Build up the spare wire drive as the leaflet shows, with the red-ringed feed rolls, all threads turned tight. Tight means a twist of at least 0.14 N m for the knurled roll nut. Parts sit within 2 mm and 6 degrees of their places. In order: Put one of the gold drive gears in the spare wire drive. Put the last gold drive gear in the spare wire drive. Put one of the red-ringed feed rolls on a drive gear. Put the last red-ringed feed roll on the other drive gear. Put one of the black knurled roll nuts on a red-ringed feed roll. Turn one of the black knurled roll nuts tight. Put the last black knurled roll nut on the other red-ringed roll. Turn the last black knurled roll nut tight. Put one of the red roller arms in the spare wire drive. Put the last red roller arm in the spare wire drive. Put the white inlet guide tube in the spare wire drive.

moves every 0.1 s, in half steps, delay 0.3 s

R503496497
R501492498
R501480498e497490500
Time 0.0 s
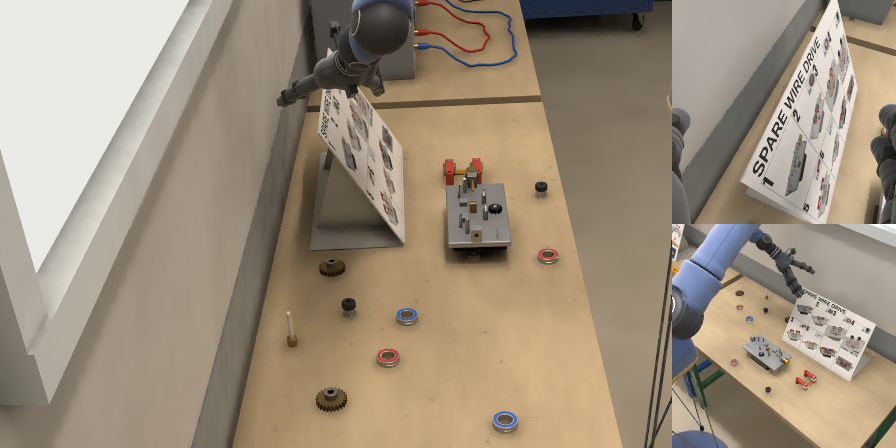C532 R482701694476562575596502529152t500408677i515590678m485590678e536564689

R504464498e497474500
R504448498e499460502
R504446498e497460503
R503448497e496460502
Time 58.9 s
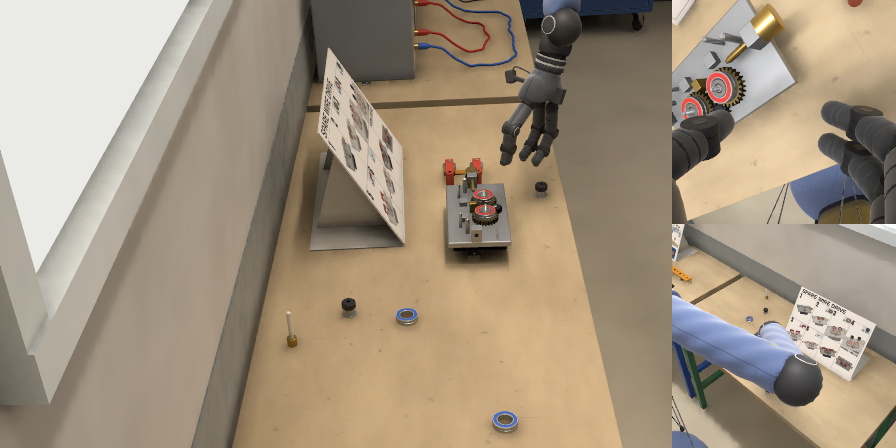C532 R577754713469593481558535573070t500447677i515539678m485540678e657620808

R525526517526466467500t500512500i500496500m500495500e394514476
R515516510519478469500t500512500
R506504502513490480500t500504499i500495499m500495499
Rt500512496i500488497m500489497
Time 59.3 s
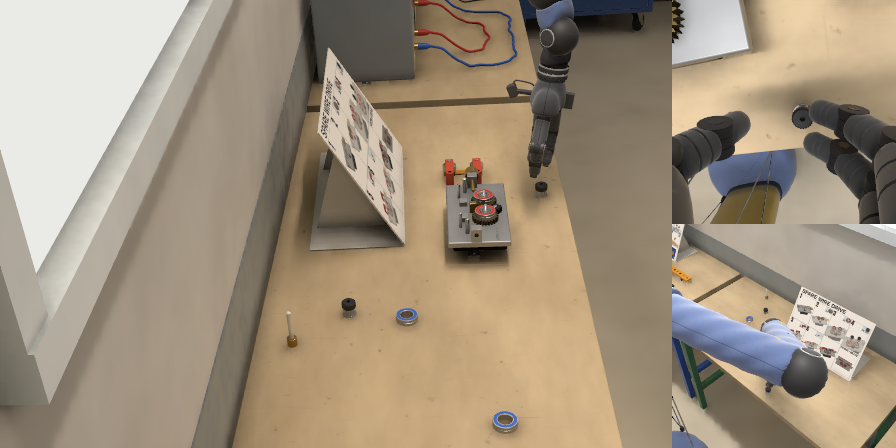C532 R586763721491599495526507596043t500463677i515528678m485528678e644623805

R504496498t500504499i500497499m500498499
Rt500511497i500494498m500494498
R501500498t500497502i500506501m500506501
R500510497
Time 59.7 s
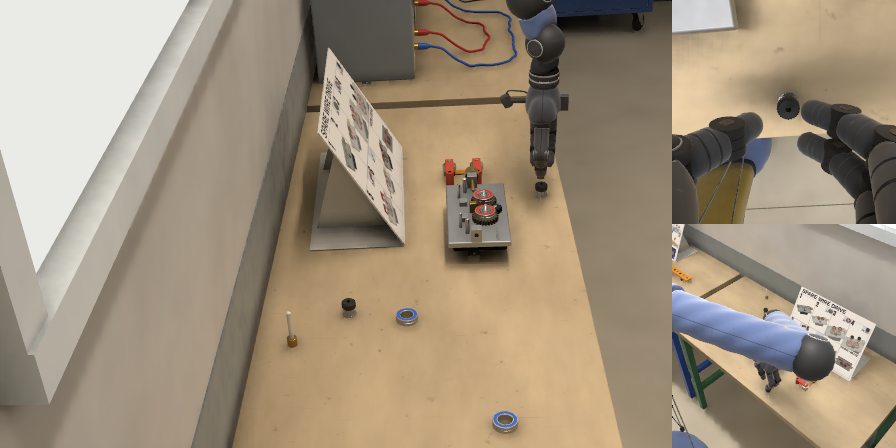C532 R587763722499600500522500598025t500473675i515521677m485521677e636624803

R501522498i500506502m500506502
R502534501
R502538501500500500500
R503536500
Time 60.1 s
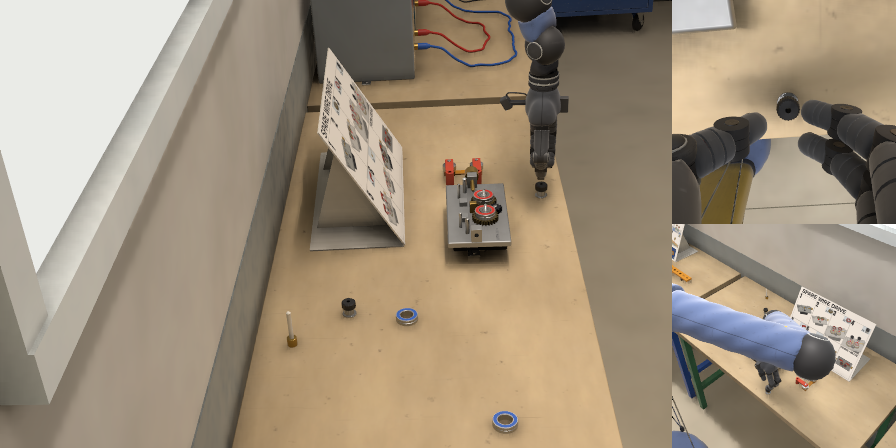C532 R587765721500600500522500598029t500473676i515524677m485525677e634625802

R503528497
R503520497
R503510497
R501502498
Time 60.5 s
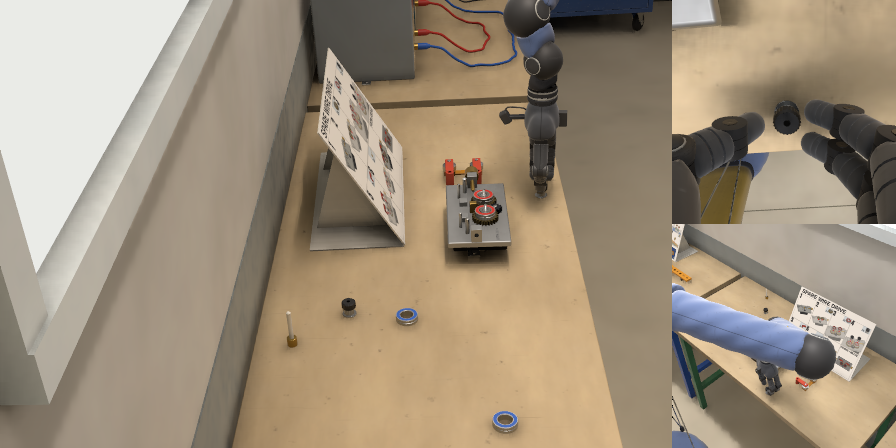C532 R587774722500600500522500598032t500472676i515526678m485526678e631628800

hold
hold
Ri500499500m500499500
Rt500509500i500495500m500495500
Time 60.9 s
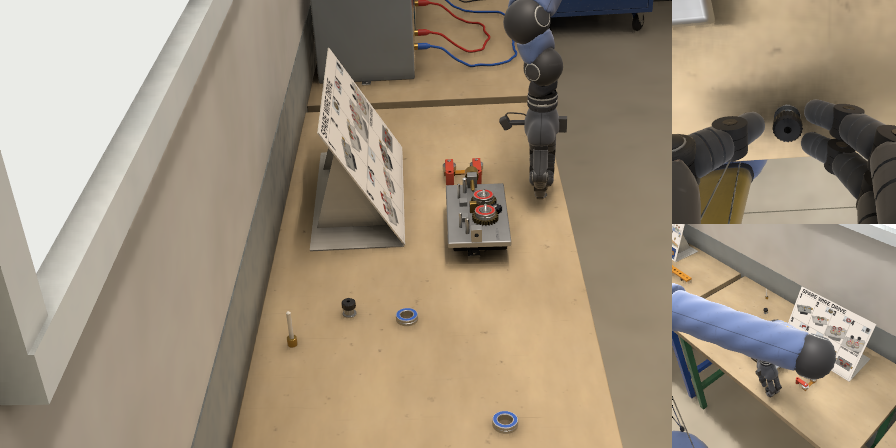C532 R587776722500600500522500598032t500472676i515526678m485526678e630629800

Rt500510500
Rt500505500i500495500m500495500
Rt500504500i500495500m500494500
Rt500501500i500499500m500499500
Rt500511496i500493497m500492497
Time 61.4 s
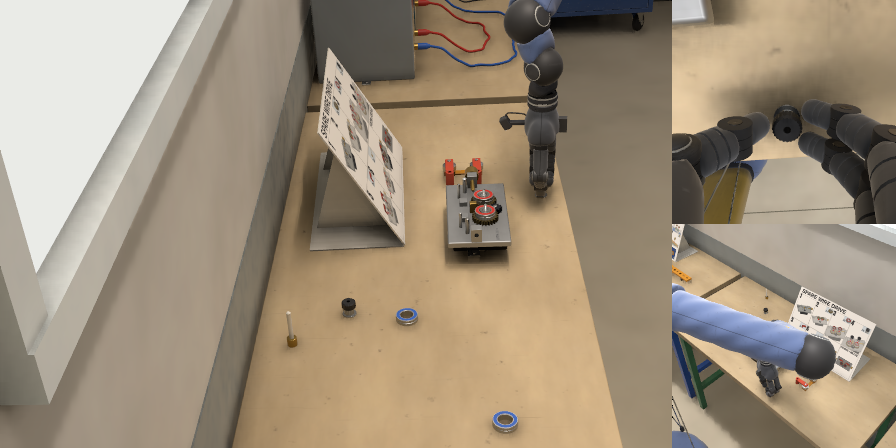C532 R587776722500600500522500598020t500480676i515522678m485522678e630629800

Rt500518493i500487495m500487495
Rt500517493m500487495
Rt500515494m500487495
Rt500513495
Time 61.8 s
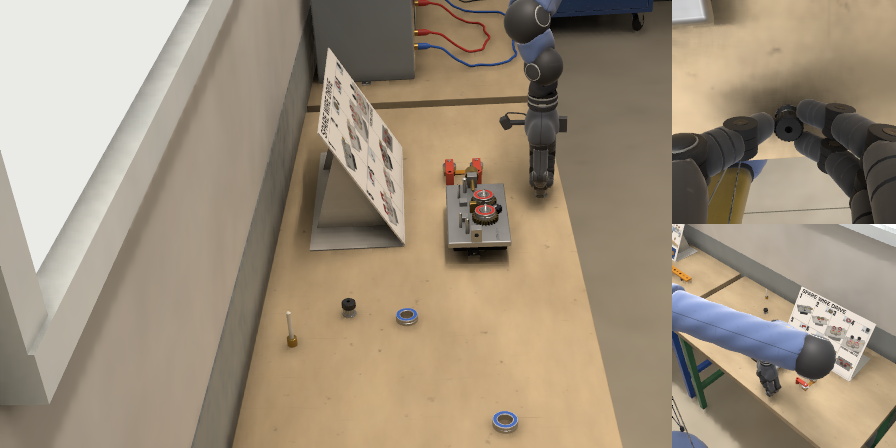C532 R587776722500600500522500598015t500482676i515519678m485520678e630629800

R503492497t500512495i500489496m500488496
R503486497m500489496
R498476493500496500500i500490497
R490464487500492500500t500511496m500490497
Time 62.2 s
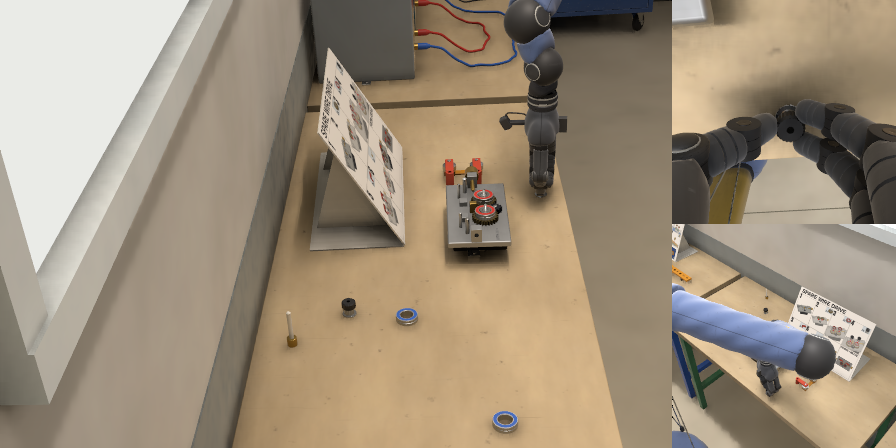C532 R587776722500600500522500598013t500483676i515519677m485519678e630629800

R476448478500484500500e485482496
R465436470500476500500
R451430458500466500500t500513495m500489496
R443432447500458500500t500514494i500489496m500488496
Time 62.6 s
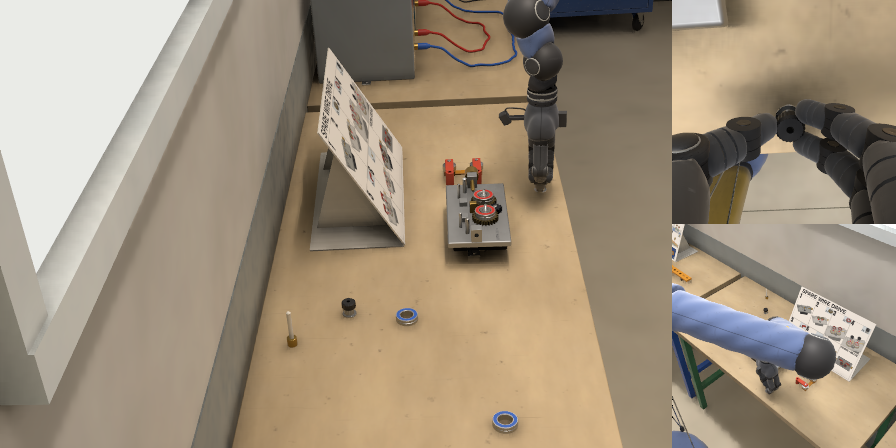C532 R586770720500600500518500598013t500483676i515519678m485519678e630627800

R432440441503452500500
R428450437503450500500e412484460
R426466436501450498500e409488453
R429478438500450500500e418492452
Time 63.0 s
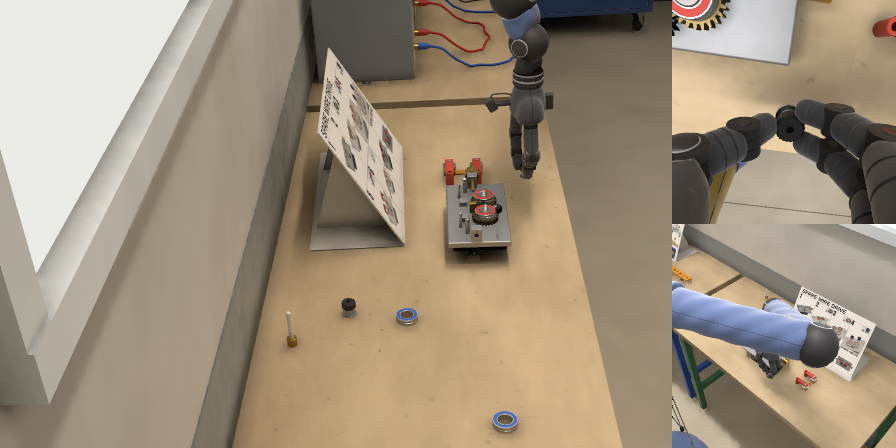C532 R575757712500600499492500600013t500483676i515518678m485519678e618623796

R444490448500458500500e436496461
R457496461500470500500
R476502476499482502500
R490504487499492502500t500510496i500491497m500491497
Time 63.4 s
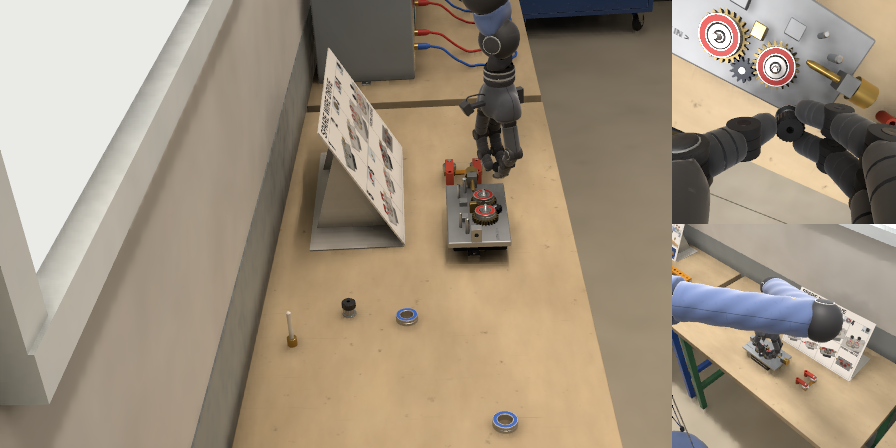C532 R559751699500600500457500590013t500483676i515518678m485519678e600621786

Rt500509496i500493497m500492497
Rt500508497i500493498
hold
Rt500510496
